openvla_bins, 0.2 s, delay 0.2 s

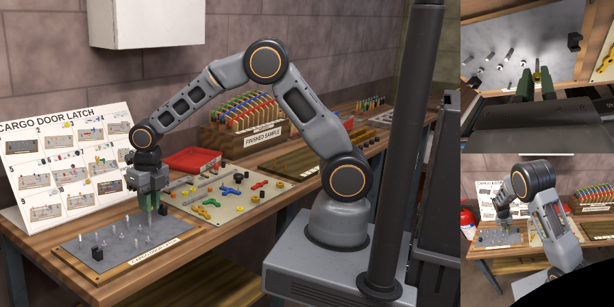R -209 131 1084, -4 94 33, 65 -23 72, 16. Base. Camera 562, 3 -94 -33

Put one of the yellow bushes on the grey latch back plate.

128 132 130 128 128 128 1 128 128 128
